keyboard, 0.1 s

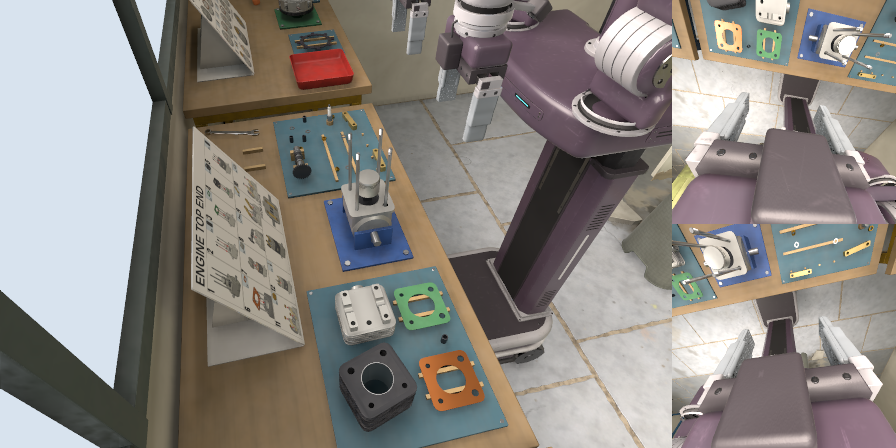R 136 394 861, 0 100 0, -20 0 98, 94. L 175 358 533, 0 100 0, -20 0 98, 94. Base. Camera 787, -2 75 66, 100 2 0

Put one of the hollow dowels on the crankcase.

B 14 9 0.2
